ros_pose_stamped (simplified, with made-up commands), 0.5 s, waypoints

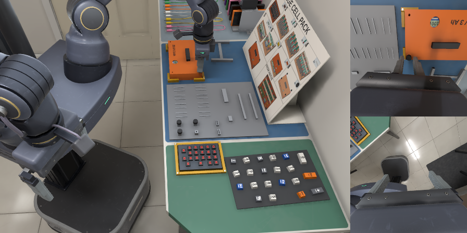R 327 -262 277, 0 0 -100, 0 -100 0, 110. L 387 368 62, 0 0 -100, -37 93 0, 24. Base. Camera 629 -432 777, -25 58 -77, 92 40 1
right_pose: {position: {x: 0.3269, y: -0.2624, z: 0.2772}, orientation: {x: 1.000, y: 0.000, z: -0.001, w: 0.001}}
right_gripper: {position: 0.1100}
left_pose: {position: {x: 0.3871, y: 0.3683, z: 0.0622}, orientation: {x: 0.191, y: -0.982, z: 0.000, w: 0.000}}
left_gripper: {position: 0.0242}
base: {forward: 0.0000, left: 0.0000, turn_left: 0.000}

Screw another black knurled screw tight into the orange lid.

right_pose: {position: {x: 0.3272, y: -0.2627, z: 0.2770}, orientation: {x: 1.000, y: 0.000, z: -0.001, w: 0.000}}
left_pose: {position: {x: 0.3967, y: 0.2644, z: 0.0722}, orientation: {x: 0.577, y: -0.817, z: 0.000, w: 0.000}}
base: {forward: 0.0000, left: -0.0001, turn_left: 0.000}
